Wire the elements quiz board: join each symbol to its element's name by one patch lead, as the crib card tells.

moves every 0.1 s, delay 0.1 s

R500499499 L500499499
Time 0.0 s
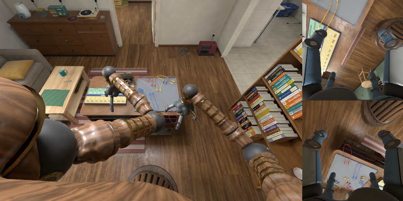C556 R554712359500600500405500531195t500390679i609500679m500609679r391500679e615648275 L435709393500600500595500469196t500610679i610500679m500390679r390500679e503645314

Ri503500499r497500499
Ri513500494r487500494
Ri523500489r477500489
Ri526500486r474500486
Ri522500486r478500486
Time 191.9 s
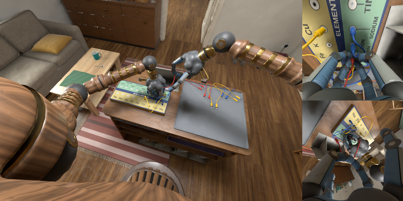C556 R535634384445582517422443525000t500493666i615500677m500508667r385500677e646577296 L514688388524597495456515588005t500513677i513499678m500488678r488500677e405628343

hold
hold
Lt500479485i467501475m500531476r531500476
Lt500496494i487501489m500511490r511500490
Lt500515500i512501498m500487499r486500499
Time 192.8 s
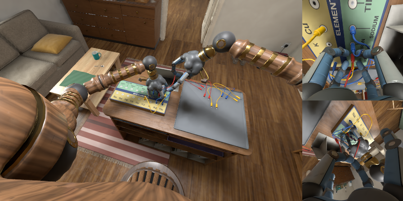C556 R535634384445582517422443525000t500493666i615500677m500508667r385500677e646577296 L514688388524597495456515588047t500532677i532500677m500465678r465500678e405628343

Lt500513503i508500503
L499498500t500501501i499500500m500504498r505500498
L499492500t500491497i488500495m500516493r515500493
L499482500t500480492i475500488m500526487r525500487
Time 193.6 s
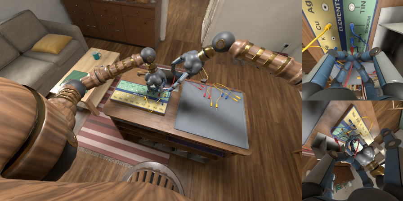C556 R533634384445582517422443525000t500493666i615500677m500508667r385500677e644577297 L512672389528596494457518588015t500520672i514501670m500486670r486500669e401623345

R474497503e485497517 L473476517495501487500i526499511
R469497505e482495520 L469486521494501486500i509500503m500492503r491500503
R467497505e479498521 L468493521494500486500i499500499m500500499r499500500
R468496505e479498520 L472498518495500486500r502500499
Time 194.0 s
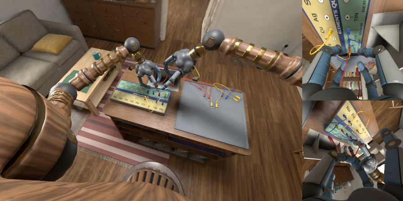C556 R521633386446582517422443525000t500493666i615500677m500508667r385500677e638575305 L500664398546588486462533586052t500535679i537500680m500463680r464500679e393625338

R468496505501501500500e479497519 L480501512495500487500m499502499
R471496504e480499517 L489501506496500489500
R475496503e480499516 L496500502497500492500
R481497502e484501512 L500500499498500496500
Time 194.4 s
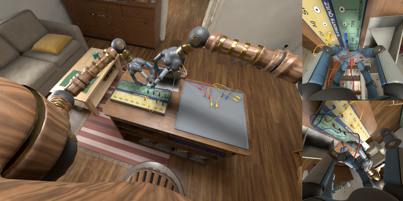C556 R508631389446582518422443525000t500493666i615500677m500508667r385500677e629573313 L495664401560577481470545584050t500535679i535500679m500465679r465500679e391630332

R488498501e489501508
R494498499e493501505 Lm501500500
R498498499e497502502
Re498503501
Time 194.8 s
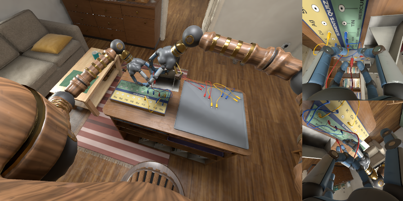C556 R504631389446582518422443525000t500493666i615500677m500508667r385500677e626573315 L495665401561576480470546584050t500535679i535500679m500465679r465500679e391631332

hold
hold
hold
hold
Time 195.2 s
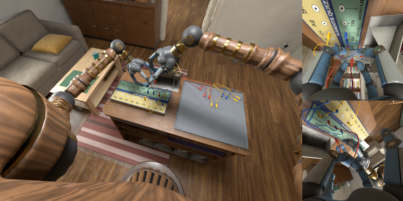C556 R504631390446582518422443525000t500493666i615500677m500508667r385500677e626574315 L494665401561577480470546584050t500535679i535500679m500465679r465500679e391631332

hold
hold
hold
hold
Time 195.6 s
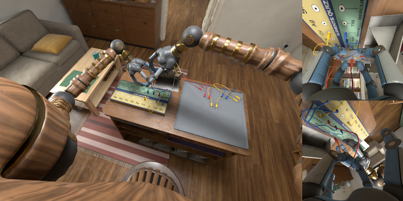C556 R504631390446582518422443525000t500493666i615500677m500508667r385500677e626574315 L494665401561577480470546584050t500535679i535500679m500465679r465500679e391631332

hold
hold
L508498495502500499500t500495500i495500500m500505500r505500500
L517496491503500497500
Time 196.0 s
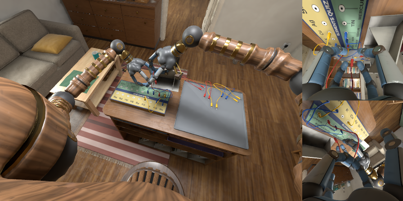C556 R504631390446582518422443525000t500493666i615500677m500508667r385500677e626574315 L496665401562576481470545584048t500534679i535500679m500466679r466500679e391631332

L522495489504500497500t500495500i495500500m500505500r505500500
R501499498 L523496490504500497500t500495500i495500500m500505500r505500500
L519498491503500497500t500495500i495500500m500505500r505500500
L513498494502500498500t500495500i495500500m500505500r505500500
